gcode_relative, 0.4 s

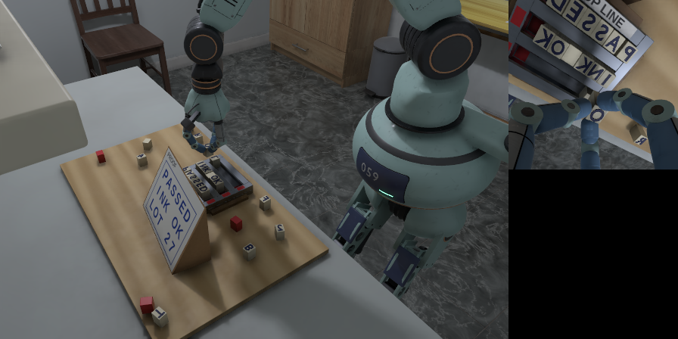R 371 -246 893, 1 -6 -100, 9 -99 6, 13, tips 0 -11 143, 15 4 145, -16 5 145. Base. Camera 723 435 1429, -45 -64 -62, -82 58 0

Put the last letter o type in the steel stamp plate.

G91 G1 X-13.4 Y16.8 Z-21.2 A-0.2 B-0.3 C-4.4 S0.1
